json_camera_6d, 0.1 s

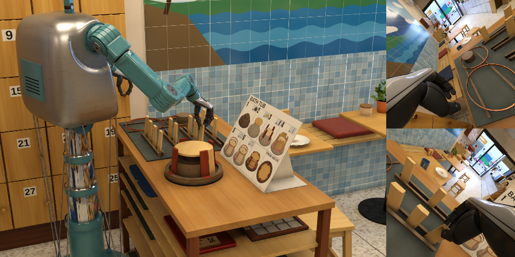R 45 -23 2286, -6 95 31, 93 -5 35, 8, tips 15 32 125, 22 55 126, 4 55 126. L -355 -186 2608, 1 94 33, -82 20 -53, 20, tips 15 -29 125, 21 -64 126, 4 -64 125. Base. Camera 864, -1 -94 -33
{"right": {"position": [0.045, -0.023, 2.286], "rotation": [-0.352, -0.307, 0.884, 0.934, -0.054, 0.353], "gripper": 0.008, "thumb": [0.015, 0.032, 0.125], "index": [0.022, 0.055, 0.126], "middle": [0.004, 0.055, 0.126]}, "left": {"position": [-0.355, -0.186, 2.608], "rotation": [0.570, 0.266, -0.777, -0.821, 0.200, -0.534], "gripper": 0.020, "thumb": [0.015, -0.029, 0.125], "index": [0.021, -0.064, 0.126], "middle": [0.004, -0.064, 0.125]}, "base": [0.000, 0.000, 0.000]}

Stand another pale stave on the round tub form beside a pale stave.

{"right": {"position": [0.048, -0.049, 2.274], "rotation": [-0.433, -0.294, 0.852, 0.900, -0.080, 0.429], "gripper": 0.000, "thumb": [0.016, 0.040, 0.122], "index": [0.021, 0.052, 0.124], "middle": [0.004, 0.052, 0.124]}, "left": {"position": [-0.355, -0.186, 2.608], "rotation": [0.570, 0.266, -0.777, -0.821, 0.200, -0.534], "gripper": 0.020, "thumb": [0.015, -0.029, 0.125], "index": [0.021, -0.064, 0.126], "middle": [0.004, -0.064, 0.125]}, "base": [0.000, 0.000, -0.001]}
